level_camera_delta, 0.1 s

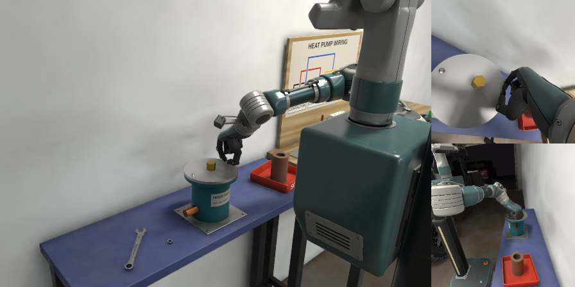R 49 479 1023, 1 100 -2, -51 2 86, 6, tips 18 32 106, 19 61 108, 7 45 63, -10 42 56, -22 42 51. Camera 1407, 1 38 93, 100 -2 0

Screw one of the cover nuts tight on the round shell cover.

R501498502500446501504t500498500i500503500m500499500r500500500l500500500
